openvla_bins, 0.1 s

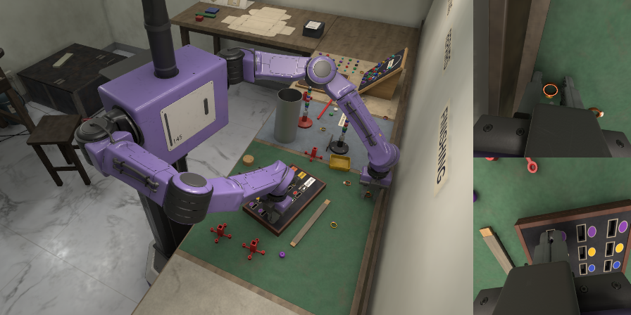R 125 202 1060, 1 71 70, -73 -48 49, 5. L 486 140 1154, 6 72 69, -94 -20 29, 30. Base. Camera 930, -1 -71 -70

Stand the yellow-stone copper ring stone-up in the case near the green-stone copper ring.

128 128 128 128 128 128 1 128 128 128 128 128 128 0 128 128 128
